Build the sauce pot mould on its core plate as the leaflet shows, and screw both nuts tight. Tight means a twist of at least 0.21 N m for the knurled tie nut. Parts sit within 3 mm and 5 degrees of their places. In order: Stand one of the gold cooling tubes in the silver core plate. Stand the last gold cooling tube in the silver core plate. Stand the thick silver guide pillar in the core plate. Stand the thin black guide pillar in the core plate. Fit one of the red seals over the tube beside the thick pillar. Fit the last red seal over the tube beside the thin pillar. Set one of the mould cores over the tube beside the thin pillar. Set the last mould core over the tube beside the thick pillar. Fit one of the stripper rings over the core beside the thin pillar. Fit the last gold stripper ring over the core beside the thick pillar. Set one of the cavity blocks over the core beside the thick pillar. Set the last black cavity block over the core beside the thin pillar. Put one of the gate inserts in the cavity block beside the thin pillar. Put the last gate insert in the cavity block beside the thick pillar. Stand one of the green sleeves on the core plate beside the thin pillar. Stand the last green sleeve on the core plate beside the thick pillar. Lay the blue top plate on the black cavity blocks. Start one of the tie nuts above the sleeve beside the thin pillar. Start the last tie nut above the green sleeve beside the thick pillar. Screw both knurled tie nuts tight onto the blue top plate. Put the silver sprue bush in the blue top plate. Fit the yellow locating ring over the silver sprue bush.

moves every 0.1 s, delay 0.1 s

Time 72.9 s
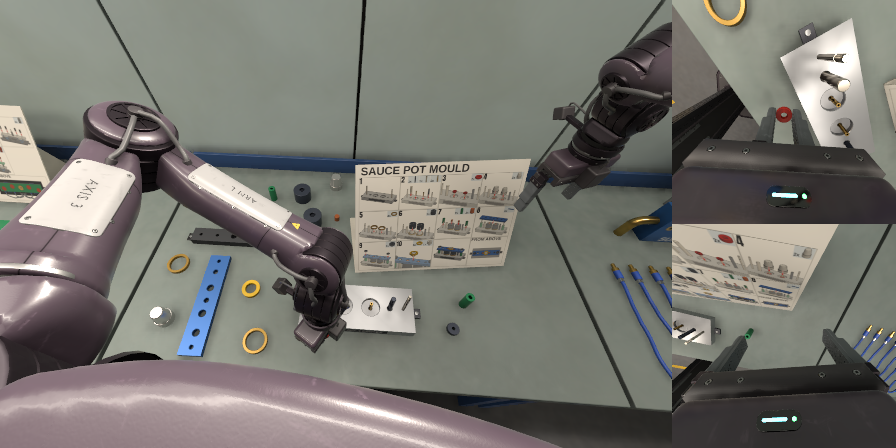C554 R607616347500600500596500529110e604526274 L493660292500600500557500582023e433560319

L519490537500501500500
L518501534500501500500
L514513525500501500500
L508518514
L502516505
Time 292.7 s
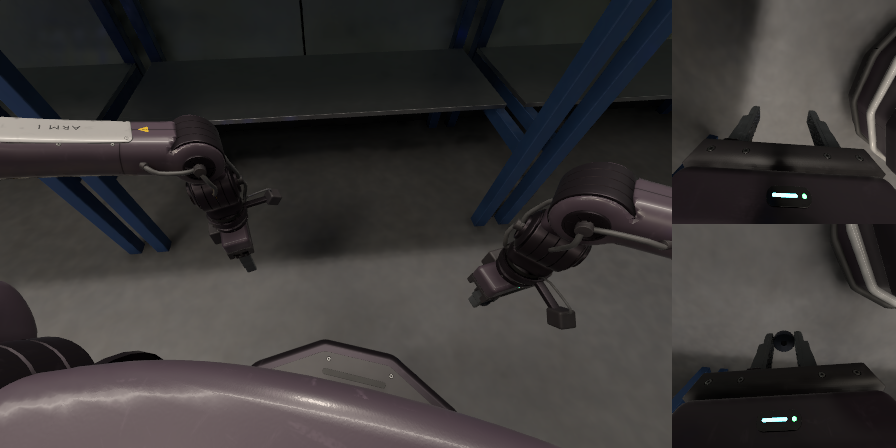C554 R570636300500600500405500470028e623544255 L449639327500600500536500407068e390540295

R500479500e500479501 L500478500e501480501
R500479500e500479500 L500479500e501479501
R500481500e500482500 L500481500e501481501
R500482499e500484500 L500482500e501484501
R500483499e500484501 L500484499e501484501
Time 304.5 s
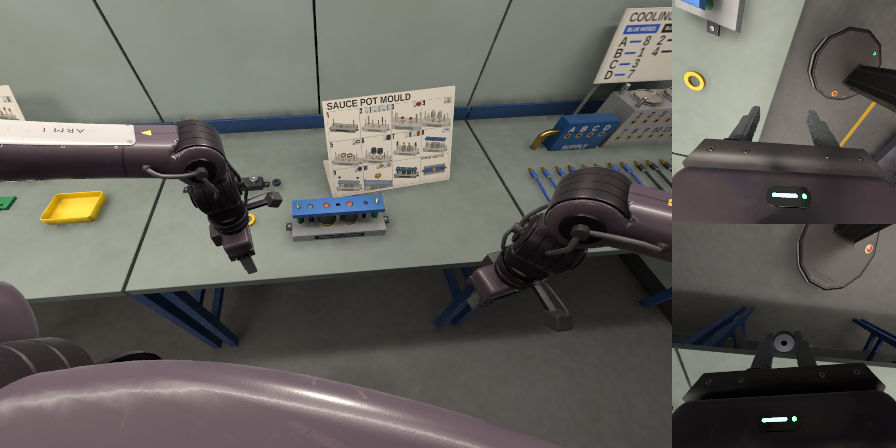C554 R570638300500600500405500470028e624545252 L449641326500600500536500407068e391541293

B550530501
B550531501
B550531501
B550531501
B550530501
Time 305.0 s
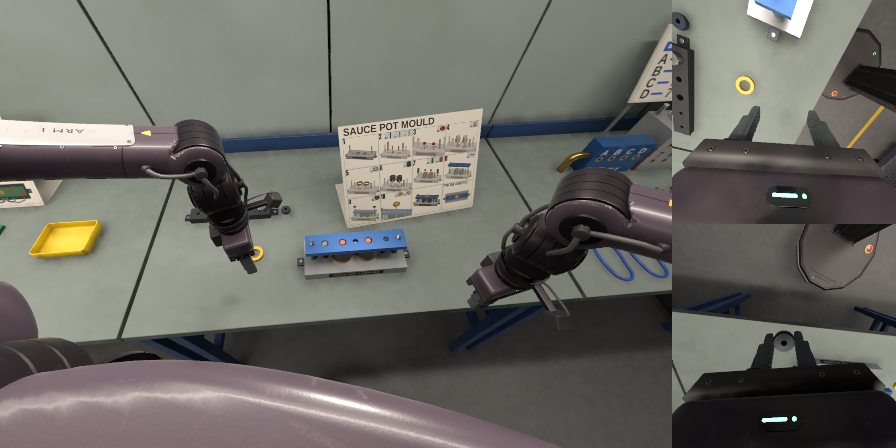C554 R570638300500600500405500470028e624545252 L449641326500600500536500407068e391541292

B549529501
R500499499 B546528501
B544527501
B541526501
B538524501
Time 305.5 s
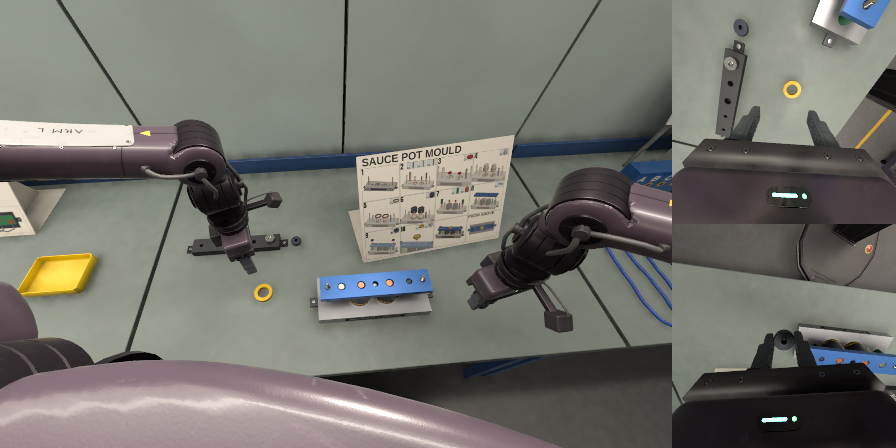C554 R570638300500600500405500470028e624545252 L449641326500600500536500407068e390541292

B535521501
B531518501
B526516501
B521513500
B517510500
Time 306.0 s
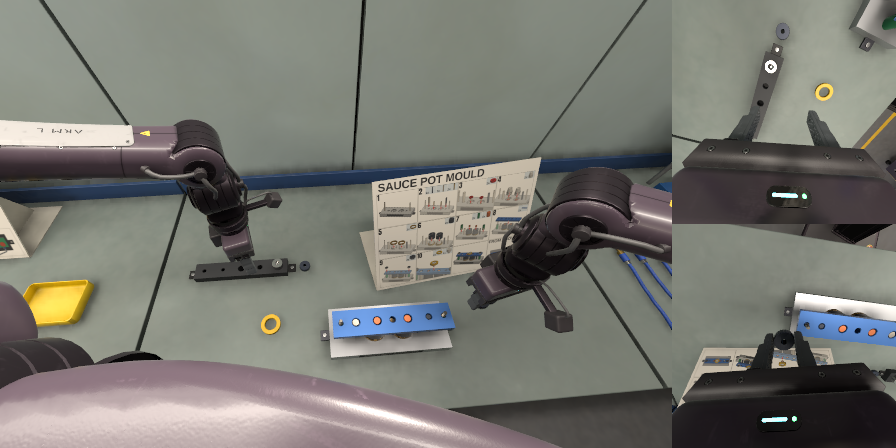C554 R570638299500600499405500470028e623545254 L449641326500600500536500407068e390541294

B512507500
B506504500
hold
hold
hold
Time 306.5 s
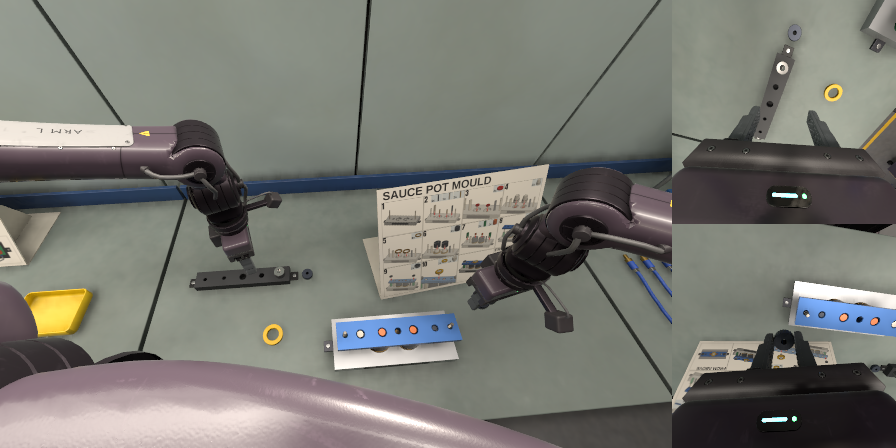C554 R570638299500600500405500470028e623545254 L449641326500600500536500407068e390541294

hold
hold
hold
hold
hold
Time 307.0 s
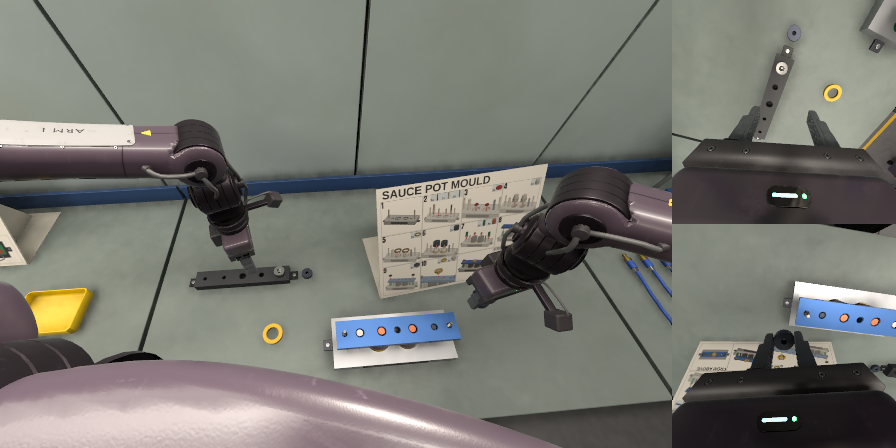C554 R570638300500600500405500470028e623545255 L449641326500600500536500407068e390541295

hold
hold
R497500497500495500500
R493501495501490500500
R488502493501485500500
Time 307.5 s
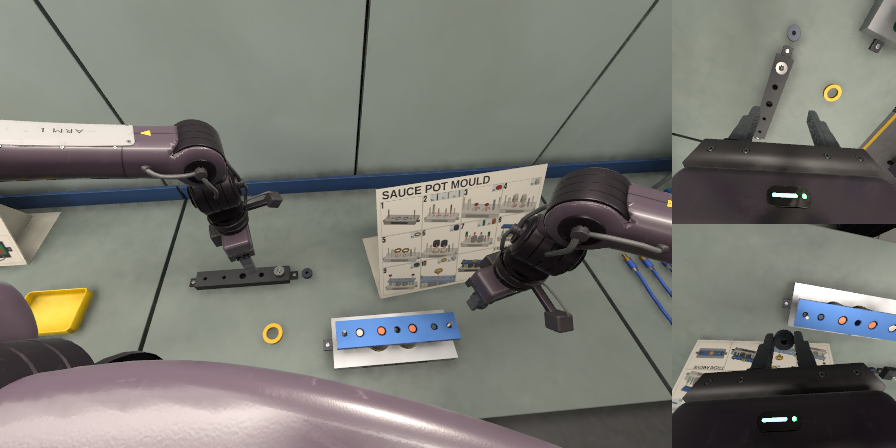C554 R569638299500600500406500465028e623545255 L449641326500600500536500407068e389541295

R485503491500480500500
R484506489500477500500
R485510490500476500500
R488512492500478500500
R493512495500482500500
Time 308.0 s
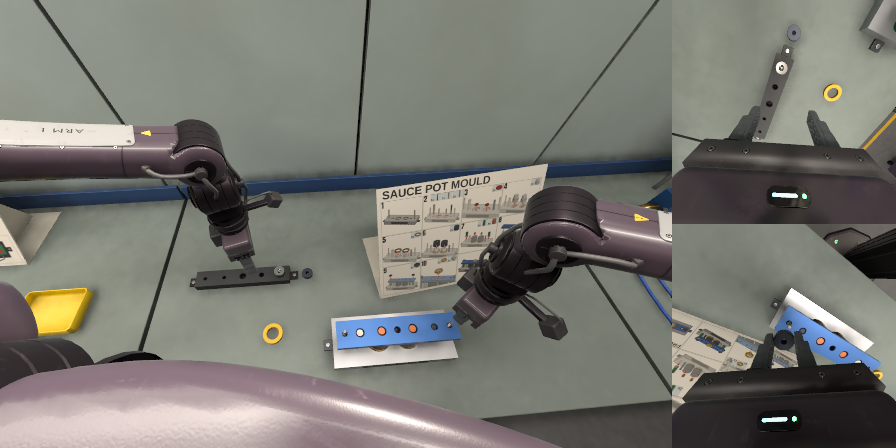C554 R562642295500600500428500431028e621546260 L449641326500600500536500407068e390541295

R497512498500489500500
R499513498500496500500e497502506
R500510498
R500506499
R500503499
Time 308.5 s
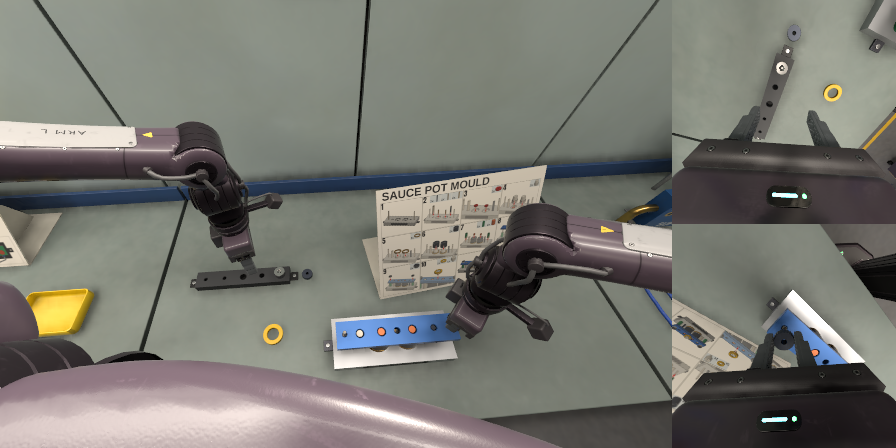C554 R560649294500600500438500421028e619549263 L449642326500600500536500407068e390541295

R500501499
hold
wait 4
R500499498
hold
hold
